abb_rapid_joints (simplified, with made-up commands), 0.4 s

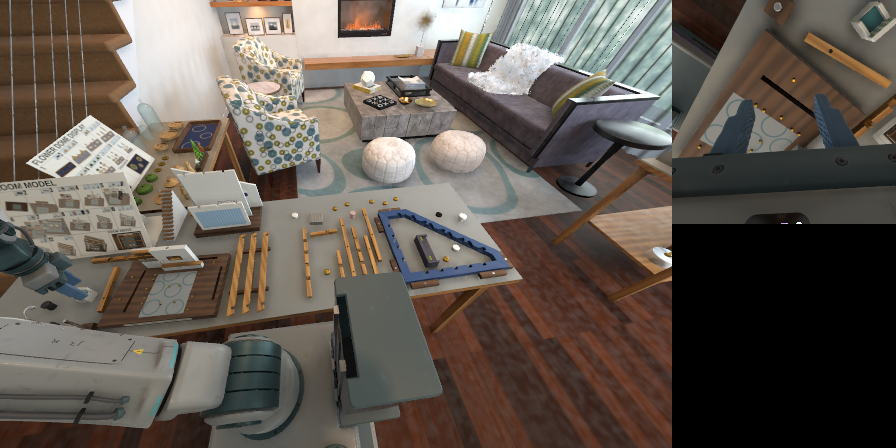R joints 1 49 -47 81 37 66 84, 581 -283 166, -1 0 -100, 68 -73 0, 56. Torso joints 510. Base. Head -97 49. Camera -86 72 739, -8 -66 -75, -99 12 0
MoveAbsJ [0.9,49.3,-46.5,81.3,36.9,65.5,84.2], v10, fine, tool0;
g_MoveTo 55.8;
Set_torso [509.7];
Set_base [0.0,0.0,0.0];
Set_head [-97.0,48.7];

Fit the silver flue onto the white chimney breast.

MoveAbsJ [-0.4,54.1,-40.7,73.7,35.9,65.2,77.4], v300, fine, tool0;
Set_head [-96.9,48.7];
